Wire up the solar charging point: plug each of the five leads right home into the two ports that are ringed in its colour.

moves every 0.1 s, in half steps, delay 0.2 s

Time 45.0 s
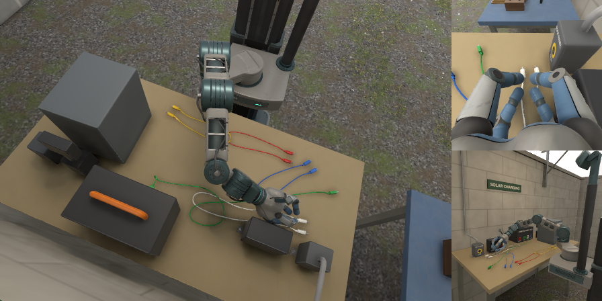C565 R578713289580556479443560444022t500480658i520500658m500521658r479500658e509652359

hold
hold
hold
R507510504t500498500i502500500m500501500r499500500
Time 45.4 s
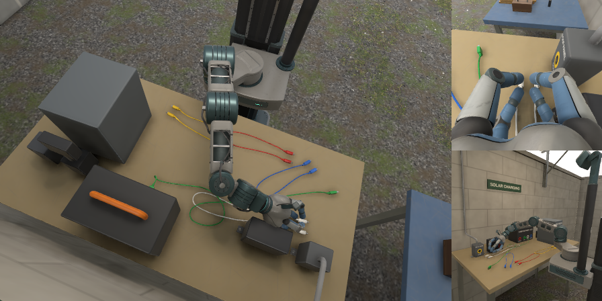C565 R581714287581556482446558440022t500480658i520500658m500521658r479500658e511654357

R515518511
R522526513502500501500t500499500
R524528513
R520524507
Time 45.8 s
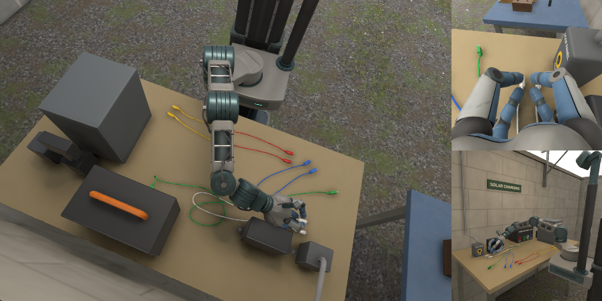C565 R584717289580557482445558440025t500478658i522500658m500521658r478500658e512654357

R513522501
R506520499e503522495
R502520500e501518496
R500516500e500512500
